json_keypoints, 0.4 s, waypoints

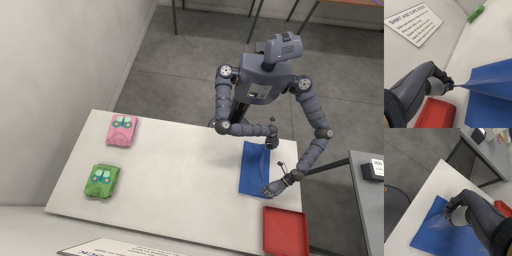R 330 155 114, -2 -25 -97, 9 96 -25, 0, tips 15 46 122, 21 54 125, 4 55 124, -12 51 122, -28 53 109. L 671 138 114, 38 -25 -89, -45 79 -42, 0, tips 15 -42 125, 23 -52 126, 4 -50 125, -12 -47 122, -28 -49 109. Base. Camera 843 -304 1298, -41 -7 -91, -17 99 1
{"right": {"points": [331.9, 185.6, 230.2, 328.7, 145.8, 116.6, 330.5, 165.1, 111.5], "thumb": [15.1, 45.8, 121.9], "index": [21.1, 54.2, 124.7], "middle": [3.8, 54.7, 124.1], "ring": [-12.1, 51.1, 121.6], "little": [-28.0, 53.2, 109.5]}, "left": {"points": [625.6, 167.8, 220.8, 666.7, 145.5, 109.8, 675.7, 129.7, 118.2], "thumb": [15.1, -42.0, 125.3], "index": [23.0, -52.3, 126.3], "middle": [4.3, -49.9, 125.4], "ring": [-12.5, -47.1, 121.7], "little": [-27.8, -48.8, 109.5]}, "base": [0.0, 0.0, 0.000]}

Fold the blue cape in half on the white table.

{"right": {"points": [325.9, 205.3, 217.9, 322.7, 163.5, 105.0, 324.6, 182.6, 99.7], "thumb": [16.7, 52.3, 119.3], "index": [20.1, 48.7, 122.4], "middle": [4.0, 52.8, 123.2], "ring": [-12.1, 51.0, 121.6]}, "left": {"points": [629.6, 184.9, 208.8, 671.4, 162.5, 98.1, 680.4, 146.7, 106.5], "thumb": [16.2, -59.5, 118.9], "index": [20.4, -39.9, 122.1], "middle": [4.0, -45.9, 123.6]}, "base": [0.2, 0.0, 0.000]}
